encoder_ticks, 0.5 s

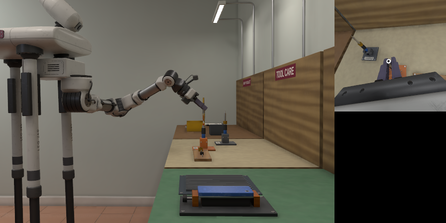R joints -83 81 68 114 126 79 -46, 782 280 208, 71 27 -65, 35 -93 0, 9. Torso joints 592. Camera 868 -1431 255, -16 99 -4, 99 16 -1
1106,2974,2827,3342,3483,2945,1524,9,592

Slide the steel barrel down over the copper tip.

1099,2957,2845,3351,3503,2935,1521,0,592
